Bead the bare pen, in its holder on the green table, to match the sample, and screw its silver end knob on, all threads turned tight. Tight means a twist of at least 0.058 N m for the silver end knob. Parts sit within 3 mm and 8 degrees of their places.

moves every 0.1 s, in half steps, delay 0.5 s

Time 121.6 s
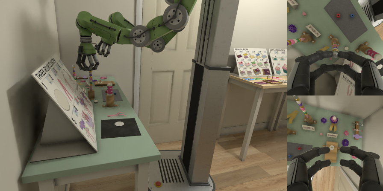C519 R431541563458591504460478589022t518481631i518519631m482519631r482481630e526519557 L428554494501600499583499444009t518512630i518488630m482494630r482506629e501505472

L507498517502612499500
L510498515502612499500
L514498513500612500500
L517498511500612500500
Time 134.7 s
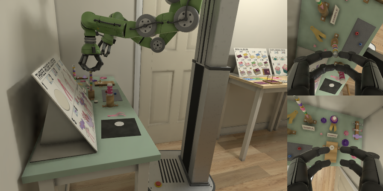C519 R431541563458591504460478589022t518481631i518519631m482519631r482481630e526519557 L433555494500600500581500558012t518514630i518486630m482493630r482507630e507494471

Re498502501 L504498500500484500500e498488501
L505498502500464500500
L508498507500434500500
L511498512500408500500
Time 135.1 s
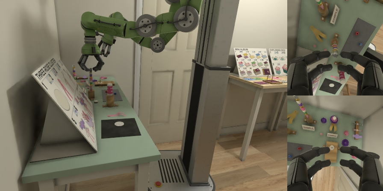C519 R431541563458591504460478589022t518481631i518519631m482519631r482481630e526519557 L433555494500600500581500558022t518519630i518481630m482485630r482515630e507494471

L509498513500394500500
L506500515500388500500
L502498517500388500500
L499498516500388500500
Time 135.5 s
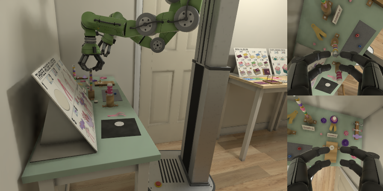C519 R431541563458591504460478589022t518481631i518519631m482519631r482481630e526520557 L434555494500600500573500569020t518518631i518482630m482483630r482517630e508493471

L494498514500388500500
L492500511500388500500
L489498510500388500500
L488498507500388500500
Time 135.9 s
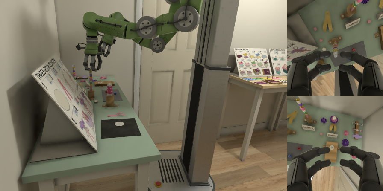C519 R431541563458591504460478589022t518481631i518519631m482519631r482481630e526520557 L435555497500600500505500600020t518518631i518482630m482483630r482517630e508496472

L486498503501388502500
L485498501501388502500
L485498497500388500500
L487498493500388500500
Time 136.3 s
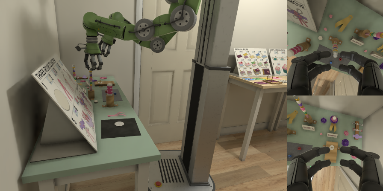C519 R431541563458591504460478589022t518481631i518519631m482519631r482481630e526520557 L434555501500600500429500570020t518518631i518482630m482483630r482517630e506499474

L488500490500388500500
L491500487500388500500
L492498484501386502500
L497498481501388502500
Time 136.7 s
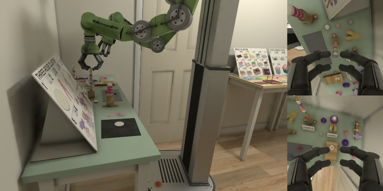C519 R431541563458591504460478589022t518481631i518519631m482519631r482481630e526520557 L430555502500600500400500493020t518518631i518482630m482483630r482517630e503500475

L500498482500388500500
L504498482500388500500
L507498483500388500500
L509500484500388500500
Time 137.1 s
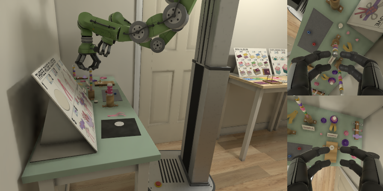C519 R431541563458591504460478589022t518481631i518519631m482519631r482481630e526520557 L427555500500600500440500420020t518518631i518482630m482483630r482517630e500501475

L513500486500388500500
L516498487500388500500
L518498491500388500500
L518498495500390500500
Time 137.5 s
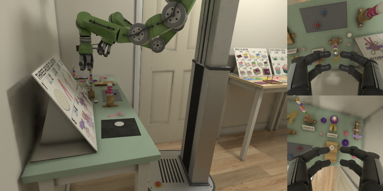C519 R431541563458591504460478589022t518481631i518519631m482519631r482481630e526520557 L426555497500600500521500402020t518518631i518482630m482483630r482517630e500504473

L515498499500402500500
L513500500500420500500
L510498502500448500500
L507498501500472500500
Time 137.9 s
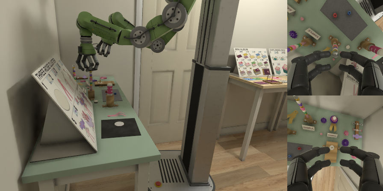C519 R431541563458591504460478589022t518481631i518519631m482519631r482481630e526520557 L429555494500600500587500451020t518518631i518482630m482483630r482517630e501507472

hold
L504500498500498500500
hold
L502498499
